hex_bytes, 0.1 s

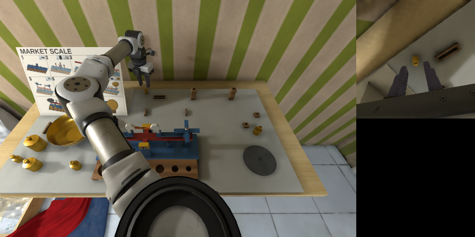R -174 507 623, 1 100 0, 93 -1 -38, 33. Base. Head 0 52. Camera 586, 0 79 61, 100 0 0

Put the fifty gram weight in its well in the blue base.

800800800800800800B41800800800800800
